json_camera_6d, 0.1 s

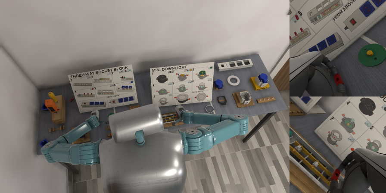R 228 132 1595, 4 49 87, -19 -85 49, 15, tips 18 26 107, 17 66 108, 6 45 62. L -325 164 1653, 4 49 87, 27 83 -48, 14, tips 17 -26 107, 18 -66 108, 6 -44 65. Base. Camera 1498, -4 -49 -87
{"right": {"position": [0.228, 0.132, 1.595], "rotation": [-0.980, 0.188, -0.061, -0.193, -0.850, 0.490], "gripper": 0.015, "thumb": [0.018, 0.026, 0.107], "index": [0.017, 0.066, 0.108], "middle": [0.006, 0.045, 0.062]}, "left": {"position": [-0.325, 0.164, 1.653], "rotation": [0.962, -0.255, 0.101, 0.272, 0.832, -0.484], "gripper": 0.014, "thumb": [0.017, -0.026, 0.107], "index": [0.018, -0.066, 0.108], "middle": [0.006, -0.044, 0.065]}, "base": [0.000, 0.000, 0.000]}

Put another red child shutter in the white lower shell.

{"right": {"position": [0.228, 0.134, 1.601], "rotation": [-0.975, 0.208, -0.073, -0.217, -0.846, 0.488], "gripper": 0.000, "thumb": [0.018, 0.030, 0.105], "index": [0.019, 0.060, 0.106], "middle": [0.006, 0.045, 0.062]}, "left": {"position": [-0.325, 0.165, 1.654], "rotation": [0.962, -0.255, 0.102, 0.272, 0.831, -0.486], "gripper": 0.000, "thumb": [0.017, -0.030, 0.105], "index": [0.019, -0.060, 0.106], "middle": [0.006, -0.045, 0.063]}, "base": [0.000, 0.000, 0.000]}
